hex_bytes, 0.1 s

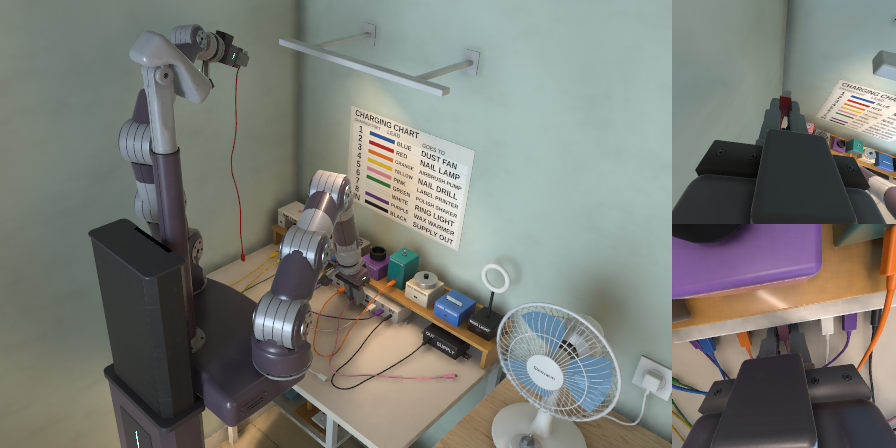R 103 1123 1483, 17 97 18, 72 0 -69, 19. L -225 480 1618, 39 42 82, 87 11 -47, 15. Base. Camera 1154, 2 51 86, 100 -4 0

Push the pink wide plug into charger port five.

8007FC79D800800800AF1800800800800800800FFF800800800
